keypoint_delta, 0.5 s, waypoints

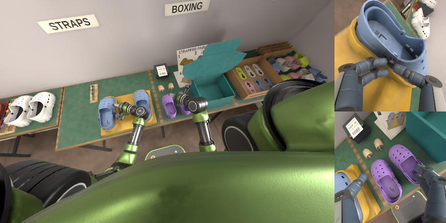R 77 658 390, -2 84 55, 94 21 -28, 105, tips 0 -62 145, 12 60 147, -12 60 147. L -372 739 308, -81 58 -4, -45 -58 68, 7, tips 0 14 130, 12 -14 131, -12 -8 130. Base. Camera 1620, 0 92 40, 100 0 0

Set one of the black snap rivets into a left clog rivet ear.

R499500500496499501505500498t500501500i500500500m500500500 L493499499502503497498498503t500499500i500502499m500499500 B500501500
